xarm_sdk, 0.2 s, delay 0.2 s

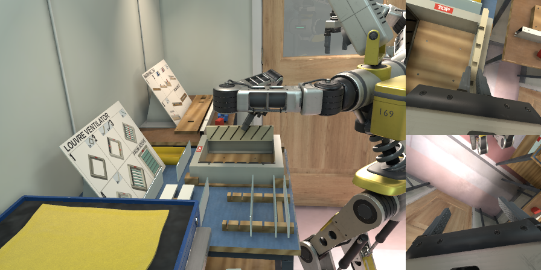R 380 -270 346, 0 0 -100, 0 100 0, 110. L 395 248 117, 34 36 -87, 72 -69 0, 13. Base. Camera -629 1135 609, 77 -52 -36, -58 -82 -6
right.set_servo_cartesian([380.3, -269.6, 346.0, 180.0, 0.0, -180.0])
right.set_gripper_position(850)
left.set_servo_cartesian([394.9, 248.0, 116.6, -179.9, -29.9, 46.2])
left.set_gripper_position(100)
base.move(0.0, 0.0, 0.0)

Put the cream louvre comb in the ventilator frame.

right.set_servo_cartesian([380.4, -269.6, 346.6, 180.0, 0.0, -180.0])
left.set_servo_cartesian([394.7, 247.9, 110.0, -180.1, -29.9, 46.1])
left.set_gripper_position(0)
